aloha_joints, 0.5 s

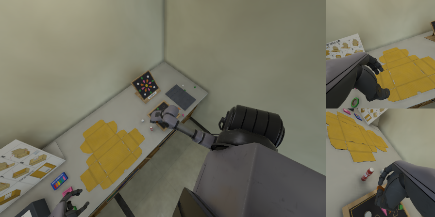R joints -19 6 115 18 -62 -22, 365 -256 853, 0 -1 -100, 93 37 0, 4, tips 15 31 109, 22 55 110, 5 45 63, -12 43 56, -28 40 51. L joints -4 31 125 46 -75 16, 440 281 1013, -7 -34 -94, -98 18 1, 50, tips 15 -14 124, 23 -79 125, 5 -79 125, -11 -41 66, -27 -38 59. Torso joints 569. Base. Head -60 65. Camera 190 -53 1660, 21 -37 -90, -87 -50 0
[-0.078, 0.545, 2.174, 0.796, -1.310, 0.286, 0.52, 0.015, -0.014, 0.124, 0.023, -0.079, 0.125, 0.005, -0.079, 0.125, -0.011, -0.041, 0.066, -0.027, -0.038, 0.059, -0.324, 0.099, 2.012, 0.316, -1.081, -0.383, 0.04, 0.015, 0.031, 0.109, 0.022, 0.055, 0.110, 0.005, 0.045, 0.063, -0.012, 0.043, 0.056, -0.028, 0.040, 0.051, 0.569, 0.000, 0.000, 0.000, -1.050, 1.130]

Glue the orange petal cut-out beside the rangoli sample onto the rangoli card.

[-0.078, 0.545, 2.174, 0.795, -1.311, 0.286, 0.52, 0.015, -0.014, 0.124, 0.023, -0.078, 0.125, 0.005, -0.080, 0.125, -0.012, -0.040, 0.065, -0.027, -0.038, 0.059, -0.397, 0.300, 1.884, 0.454, -0.852, -0.298, 0.00, 0.017, 0.036, 0.107, 0.021, 0.050, 0.107, 0.005, 0.044, 0.066, -0.012, 0.042, 0.059, -0.028, 0.039, 0.053, 0.569, 0.000, 0.000, 0.000, -1.050, 1.130]
